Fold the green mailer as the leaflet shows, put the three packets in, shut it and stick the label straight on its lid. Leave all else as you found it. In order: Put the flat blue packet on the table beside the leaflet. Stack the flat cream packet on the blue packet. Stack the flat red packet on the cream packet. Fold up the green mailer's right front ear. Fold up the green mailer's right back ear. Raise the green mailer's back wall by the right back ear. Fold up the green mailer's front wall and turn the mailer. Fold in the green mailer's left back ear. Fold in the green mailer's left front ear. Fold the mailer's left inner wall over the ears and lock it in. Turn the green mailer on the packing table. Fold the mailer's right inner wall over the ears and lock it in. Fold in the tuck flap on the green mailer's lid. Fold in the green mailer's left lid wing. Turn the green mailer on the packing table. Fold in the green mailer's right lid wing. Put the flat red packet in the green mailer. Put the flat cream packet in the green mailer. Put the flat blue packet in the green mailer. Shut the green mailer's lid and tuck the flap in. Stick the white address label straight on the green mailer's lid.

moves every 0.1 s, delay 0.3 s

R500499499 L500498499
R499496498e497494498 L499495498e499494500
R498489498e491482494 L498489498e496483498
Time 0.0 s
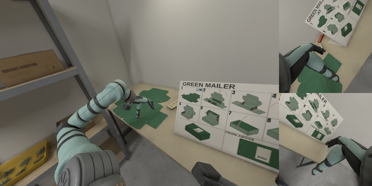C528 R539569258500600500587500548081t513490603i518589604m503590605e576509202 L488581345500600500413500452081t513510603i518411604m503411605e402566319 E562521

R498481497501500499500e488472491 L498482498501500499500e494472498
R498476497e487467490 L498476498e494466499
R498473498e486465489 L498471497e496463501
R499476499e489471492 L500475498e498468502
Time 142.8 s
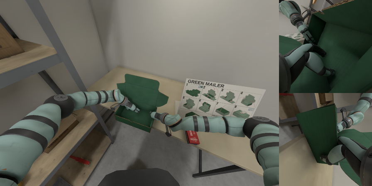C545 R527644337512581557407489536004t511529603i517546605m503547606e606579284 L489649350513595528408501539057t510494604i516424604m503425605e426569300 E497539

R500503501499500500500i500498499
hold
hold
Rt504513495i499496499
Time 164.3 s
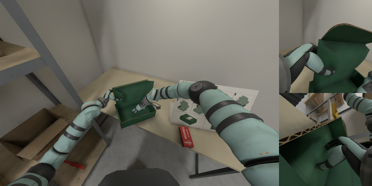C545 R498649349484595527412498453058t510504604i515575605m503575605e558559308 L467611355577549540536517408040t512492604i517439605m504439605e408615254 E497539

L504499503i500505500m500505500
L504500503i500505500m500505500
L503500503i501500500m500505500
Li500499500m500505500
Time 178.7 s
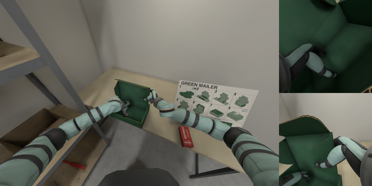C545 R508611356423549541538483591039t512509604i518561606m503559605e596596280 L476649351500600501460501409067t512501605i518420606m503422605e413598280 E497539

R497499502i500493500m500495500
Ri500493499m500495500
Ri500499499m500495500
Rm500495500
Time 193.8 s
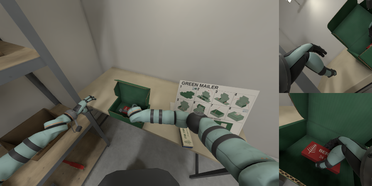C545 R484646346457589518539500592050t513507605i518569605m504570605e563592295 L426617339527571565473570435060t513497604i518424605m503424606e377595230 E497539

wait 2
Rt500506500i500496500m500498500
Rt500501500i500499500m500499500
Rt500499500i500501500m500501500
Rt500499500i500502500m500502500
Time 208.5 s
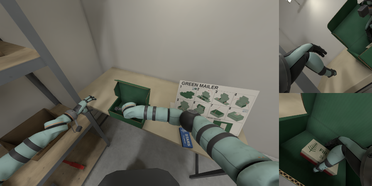C545 R484644346477597510539500592076t513495605i518583606m503583605e555590296 L426618340527571565473570435060t513497604i518424605m503424606e377595230 E497539

R506468465
R518479461
R531488464e529508493
R541495470e539506491
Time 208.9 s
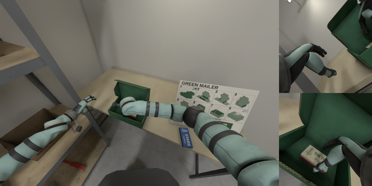C545 R484628341476597510539500592076t513495605i518583606m503583605e558586298 L426617339528571565473571435060t513497604i518424605m503424606e377595230 E497539

R543499476499497499500e543503489
R539500481500492498500e543497489
R534500484501487498500e543492490
R529500486501484497500e542488489
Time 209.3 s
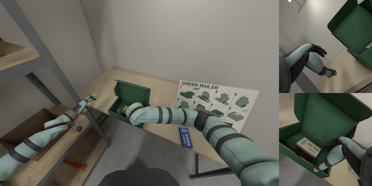C545 R496622326476596511539499592076t513495605i518583606m503583605e572590295 L426617340528571565473571435060t513497604i518424605m503424606e377595230 E497539

R528499488500482497500
R528498490501482497500
R529498492501482497500
R529496496501482498500
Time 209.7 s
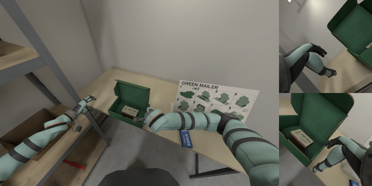C545 R511622319477597508521497598076t513495605i518583606m503583605e590587290 L426617340528571565473570435060t513497604i518424605m503424606e377595230 E497539

R528495500501482498500
R528494504501482497500
R527493508501482497500
R526492510501482498500
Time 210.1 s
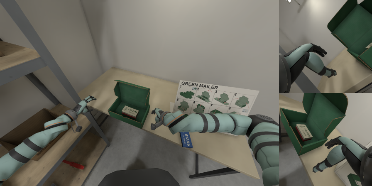C545 R523621316480598504493495600076t513495605i518583606m503583605e609577282 L426618340527571565473571435060t513497604i518424605m503424606e377595230 E497539

R526493509501482498500
R527494506501482498500
R527495502501481498500
R528496496502481497500
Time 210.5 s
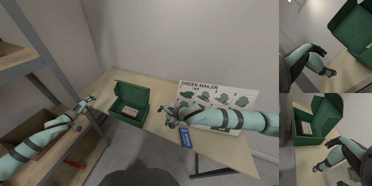C545 R535619319483599500465494594076t513495605i518583606m503583605e621563273 L426618340527571565473571435060t513497604i518424605m503424606e377595230 E497539

R527498491502482497500
R525500486501482498500
R523502483501482498500
R522503482502481497500
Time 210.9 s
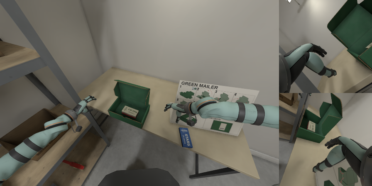C545 R548617320487599498440494580076t513495605i518583606m503583605e626551265 L426618340527571565473570435060t513497604i518424605m503424606e377595230 E497539

R521503481502481497500
R521503480501481497500
R521504480501481497500
R520506481501481498500
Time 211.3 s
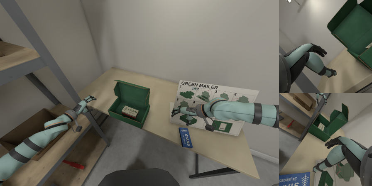C545 R559618313492600498421495560076t513495605i518583606m503583605e629543257 L426617340527571565473570435060t513497604i518424605m503424606e377595230 E497539

R517511484502482498500
R513518487502482497500
R508526492501484497500
R503535496500489498500e498524514
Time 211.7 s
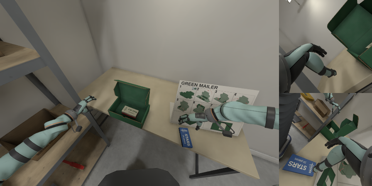C545 R568621305496600498407497536076t513495605i518583606m503583605e631540251 L426617340527571565473570435060t513497604i518424605m503424606e377595230 E497539

R501531498500493499500e497520514
R500513499
R500501499
hold
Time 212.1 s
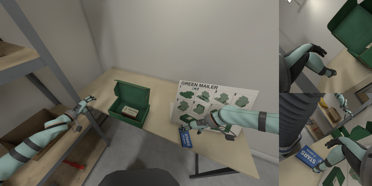C545 R572633302499600500401499513076t513495605i518583606m503583605e631547254 L426618340527571565473570435060t513497604i518424605m503424606e377595230 E497539

hold
hold
hold
R499499500
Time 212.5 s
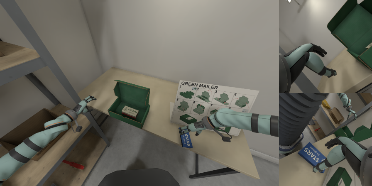C545 R572637302500600500401500511076t513495605i518583606m503583605e630549256 L426617340527571565473570435060t513497604i518424605m503424606e377595230 E497539

hold
hold
hold
R499510498t500502500i500499500
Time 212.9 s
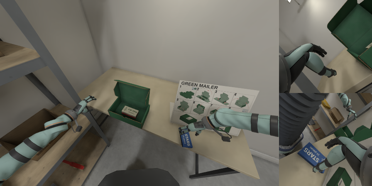C545 R572637302500600500401500511076t513495605i518583606m503583605e630549256 L426618340527571565473570435060t513497604i518424605m503424606e377595230 E497539

R499523498t500505501i500497500m500498500
R500527498t500502500i500499500
R500524497t500504500i500496500m500495500
R500514498501501500500i500496500m500495500
Rt500503500m500495500
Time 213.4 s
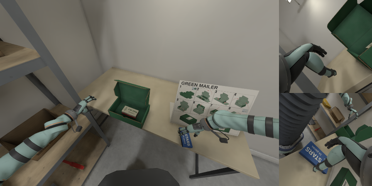C545 R572643302500600500401500511074t513496605i517582606m503583605e630553257 L426618340527571565473570435060t513497604i518424605m503424606e377595230 E497539

Rt500503500i500497500m500495500
Rt500503500i500497500m500495500
Rt500503500i500497500m500495500
Rt500503500i500497500m500495500
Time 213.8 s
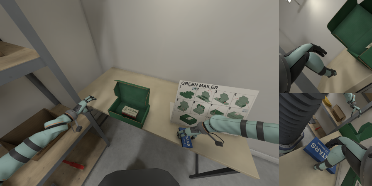C545 R572650301499600500401499511065t513500605i517577606m503578605e629558258 L426617340527571565473570435060t513497604i518424605m503424606e377595230 E497539

Rt500503500i500497500m500495500
Rt500503500i500497500m500495500
Rt500503500i500496500m500495500
Rt500498500m500501500
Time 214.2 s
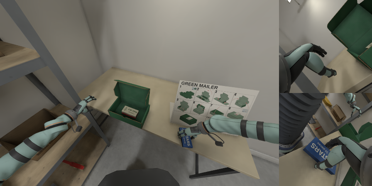C545 R572650301500600500401500511057t513503605i517574606m503572605e629558258 L426618340527571565473570435060t513497604i518424605m503424606e377595230 E497539

Ri500496500m500501500
Ri500496500
Ri500496500
Rt500501500i501500500m500499500
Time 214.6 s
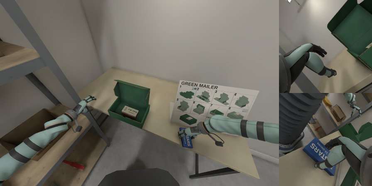C545 R572650301500600500401500511053t513504605i517570606m503569605e629558258 L426618340527571565473570435060t513497604i518424605m503424606e377595230 E497539

Rt500507500i500498499m500498499
Rt500511500i500496499m500496499
Rt500511500i500494499
Rt501511500i500492500m500495500
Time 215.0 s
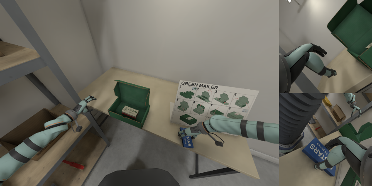C545 R572650301500600500401500511055t513502605i517568606m503570605e629558258 L426618340527571565473570435060t513497604i518424605m503424606e377595230 E497539

hold
hold
R500476499
R500454499
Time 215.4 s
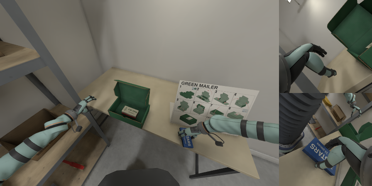C545 R572650301500600500401500511051t513505605i518568605m503568605e629558258 L426618340527571565473570435060t513497604i518424605m503424606e377595230 E497539

R497447500
R492450501
R479459504
R465471508
